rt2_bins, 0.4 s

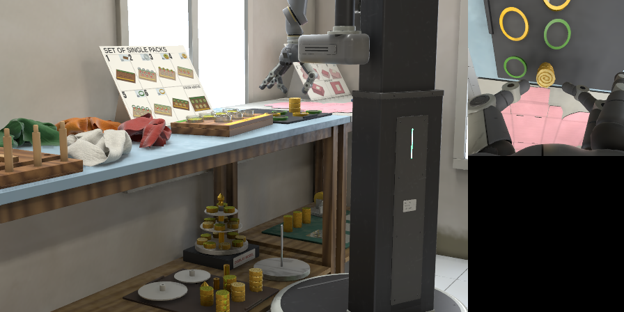R 629 -131 93, 0 0 -100, 85 53 0, 61, tips 0 -43 167, 30 124 157, 0 41 170, -30 124 158. Base. Camera -1518 1248 277, 87 -45 -17, -46 -89 -1

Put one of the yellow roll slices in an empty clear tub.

0 128 129 115 128 128 128 169 128 131 123 128 128 128 128 124 123 128 128 128 128 128 128
